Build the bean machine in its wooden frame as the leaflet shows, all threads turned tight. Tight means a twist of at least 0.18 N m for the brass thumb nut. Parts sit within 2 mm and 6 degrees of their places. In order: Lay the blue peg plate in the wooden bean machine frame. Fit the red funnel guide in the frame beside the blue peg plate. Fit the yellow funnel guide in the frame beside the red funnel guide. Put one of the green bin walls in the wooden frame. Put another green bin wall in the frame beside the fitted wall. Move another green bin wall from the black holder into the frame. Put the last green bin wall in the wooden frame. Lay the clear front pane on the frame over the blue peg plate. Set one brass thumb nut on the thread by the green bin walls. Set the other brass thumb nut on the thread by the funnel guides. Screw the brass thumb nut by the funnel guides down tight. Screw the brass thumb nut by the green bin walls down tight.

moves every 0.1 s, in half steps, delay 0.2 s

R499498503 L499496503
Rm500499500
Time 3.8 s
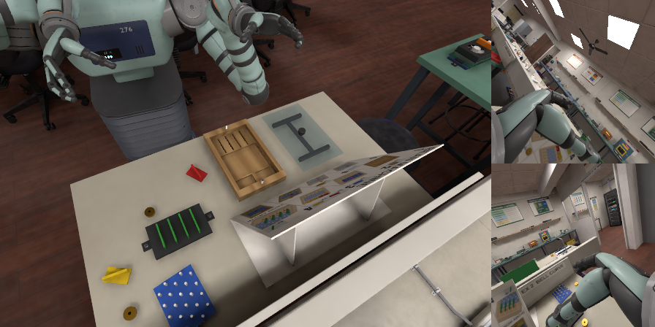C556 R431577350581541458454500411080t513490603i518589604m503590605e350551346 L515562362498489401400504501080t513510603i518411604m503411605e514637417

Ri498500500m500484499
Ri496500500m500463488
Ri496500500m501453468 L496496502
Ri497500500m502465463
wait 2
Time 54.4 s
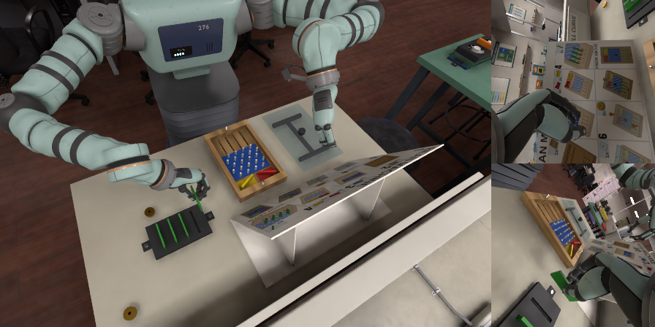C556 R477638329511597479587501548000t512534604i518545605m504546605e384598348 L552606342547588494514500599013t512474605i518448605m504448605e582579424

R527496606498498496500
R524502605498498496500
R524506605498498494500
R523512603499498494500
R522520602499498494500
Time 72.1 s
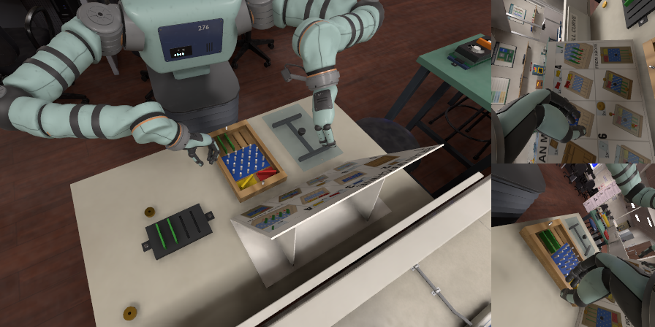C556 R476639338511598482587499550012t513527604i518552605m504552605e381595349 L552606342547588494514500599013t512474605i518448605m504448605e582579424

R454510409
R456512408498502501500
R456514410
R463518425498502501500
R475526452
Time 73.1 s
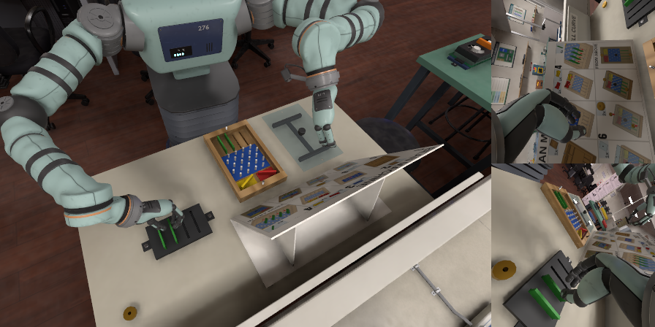C556 R460648304511598482588499548012t513527604i518552605m504552605e383603348 L552606342547588494514500599013t512474605i518448605m504448605e582579424

R499522503
R502510504
R502502504
hold
hold
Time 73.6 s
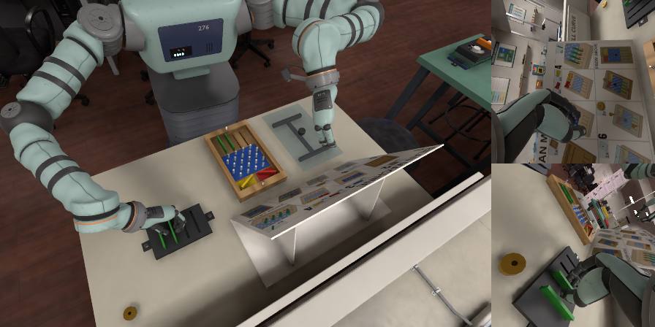C556 R460655304510598482588500548012t513527604i518552605m504552605e384606349 L552606342547588494514500599013t512474605i518448605m504448605e582579424

Rt500504500i500495500m500495500
hold
Ri500495500m500494500
Rt500504500i500494500m500494500
Ri500495500m500495500
Rt500499500m500499499
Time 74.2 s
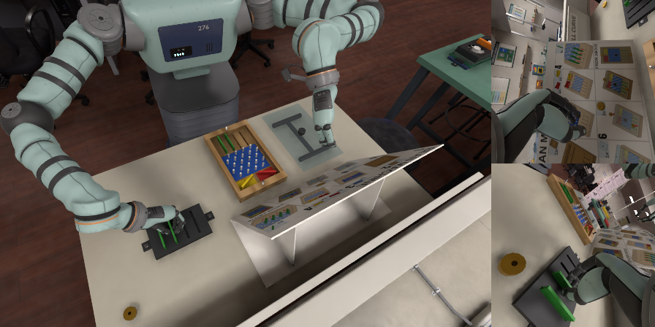C556 R460655304510598482588500548003t513530604i518547606m504546606e384606349 L552606342547588494514500599013t512474605i518448605m504448605e582579424

Rt500504498i499497498m500499498
Rt501509497i499495497m500498498
Rt501512496i499495497m500497498
Rt501510497
Ri500494498m500496499
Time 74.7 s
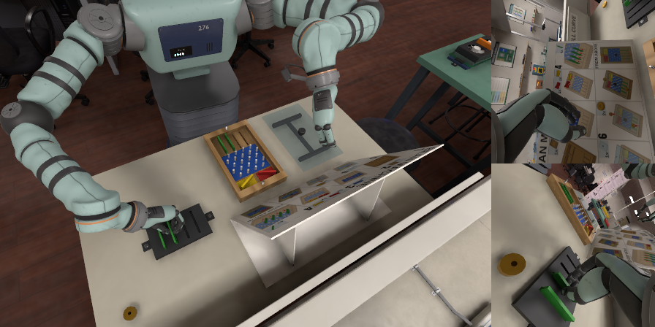C556 R460655304510598482588500548000t513532604i517544605m504544605e384606349 L552606342547588494514500599013t512474605i518448605m504448605e582579424

R499492503
R499486503
R499482503m500496498
R499474503
R501466502
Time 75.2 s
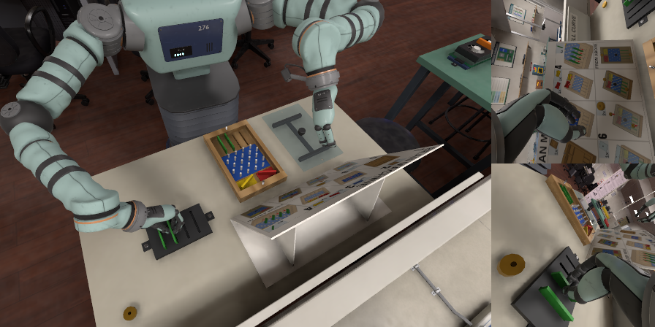C556 R460653305510598482588500548000t513532604i518544605m504544606e383605349 L552606342547588494514500599013t512474605i518448605m504448605e582579424

R505456511
R511438526e495464498
R523438549
R539460575497500499500
R547478589497498497500
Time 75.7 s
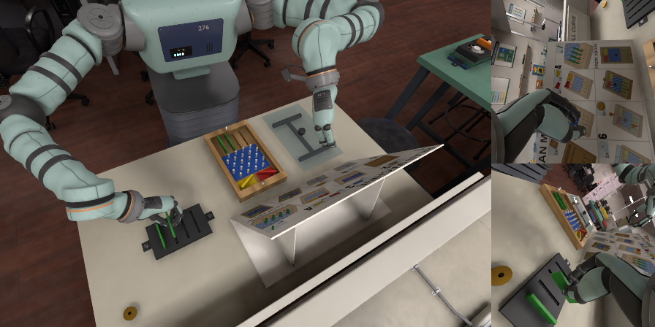C556 R463641310510598481588500548000t513532604i518544605m504544605e381597349 L552606342547588494514500599013t512474605i518448605m504448605e582579424

R546482591497498497500
R547486593
R550490594499498498500
R550492594498496496500
R550494594498498496500
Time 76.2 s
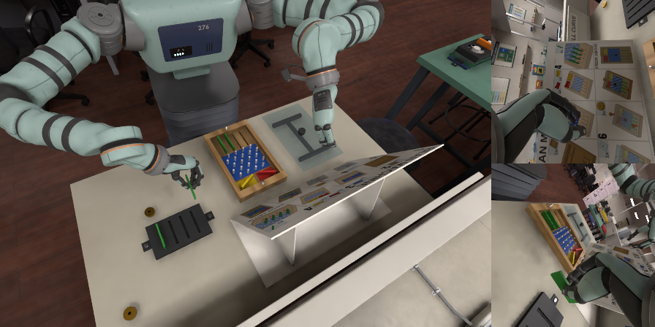C556 R476637335512597478587500549000t513532604i518544605m504544605e381595349 L552606342547588494514499599013t512474605i518448605m504448605e582579424

R547500593498498496500
R547504593498498494500
R547508593498498496500
R549510592498498496500
R546514591498498496500
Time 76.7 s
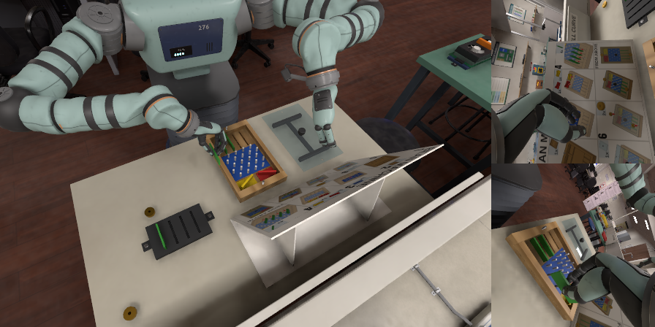C556 R488637358515596476587499550000t513532604i518544605m504544605e392595345 L552606342547588494514500599013t512474605i518448605m504448605e582579424

R545520587499498494500
R534526568
R518530540
R505528517
R498520505
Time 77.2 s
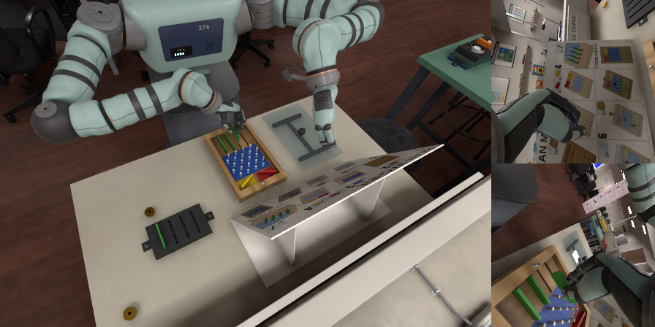C556 R499645381519595475586497551000t513532604i518544605m504544605e407603345 L552606342547588494514500599013t512474605i518448605m504448605e582579424

R498508501
R498502501
hold
hold
hold
